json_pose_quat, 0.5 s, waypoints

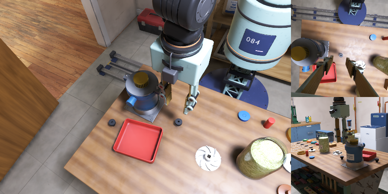R 651 -147 952, 1 0 -100, 3 100 0, 57. Camera 955 -18 1481, -43 -36 -83, -51 85 -11
{"arm": {"position": [0.651, -0.147, 0.952], "rotation": [0.003, 0.014, 1.000, 0.000], "gripper": 0.057}}

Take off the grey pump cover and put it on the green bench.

{"arm": {"position": [0.642, -0.220, 1.011], "rotation": [-0.002, 0.410, 0.912, 0.000], "gripper": 0.068}}
